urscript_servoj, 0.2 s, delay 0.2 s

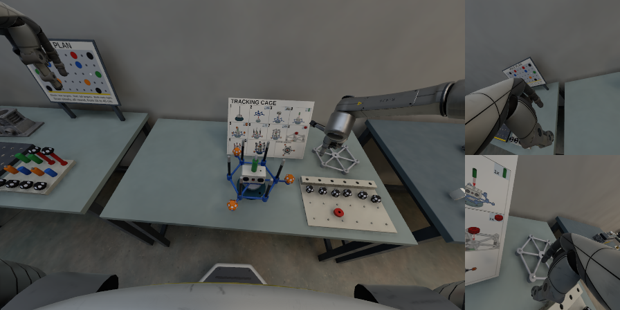R joints 87 65 -113 88 -120 58 -72, 653 -418 916, -1 0 -100, 65 -76 0, 34, tips 13 16 134, 16 85 136, 7 47 80, -11 43 71. L joints 88 104 -60 134 85 -91 81, 503 417 1312, 0 0 -100, -87 -49 0, 35, tips 13 -16 134, 16 -87 136, 7 -47 80, -11 -43 71. Torso joints 791. Base. Camera 132 3 1485, 64 2 -77, 3 -100 0
servoj([1.5111, 1.1266, -1.9741, 1.5283, -2.0952, 1.0079, -1.2516]) # right
rq_move(170) # right
set_thumb([0.013, 0.016, 0.134]) # right
set_index([0.016, 0.085, 0.136]) # right
set_middle([0.007, 0.047, 0.080]) # right
set_ring([-0.011, 0.043, 0.071]) # right
servoj([1.5412, 1.8108, -1.0397, 2.3471, 1.4757, -1.5907, 1.4161]) # left
rq_move(169) # left
set_thumb([0.013, -0.016, 0.134]) # left
set_index([0.016, -0.087, 0.136]) # left
set_middle([0.007, -0.047, 0.080]) # left
set_ring([-0.011, -0.043, 0.071]) # left
set_torso([0.791])
set_base([0.000, 0.000, 0.0000])

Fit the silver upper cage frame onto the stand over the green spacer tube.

servoj([1.3755, 1.1351, -2.0096, 1.2068, -1.9758, 0.5487, -1.7536]) # right
rq_move(171) # right
set_middle([0.007, 0.047, 0.081]) # right
servoj([1.5406, 1.8100, -1.0403, 2.3476, 1.4746, -1.5912, 1.4168]) # left
set_thumb([0.013, -0.015, 0.134]) # left
set_ring([-0.011, -0.044, 0.071]) # left
